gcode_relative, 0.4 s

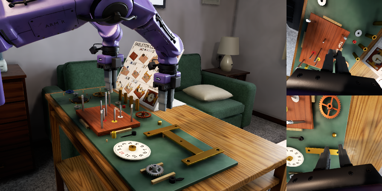R 620 -177 887, 0 0 -100, 97 26 0, 26. L 503 29 927, 0 0 -100, 97 25 0, 12. Base. Camera 109 -820 1179, 52 80 -30, 84 -54 3

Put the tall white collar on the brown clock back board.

T2 G91 G1 X0.3 Y-55.2 Z-15.2 A-0.1 B0.0 C-9.5 S0.0
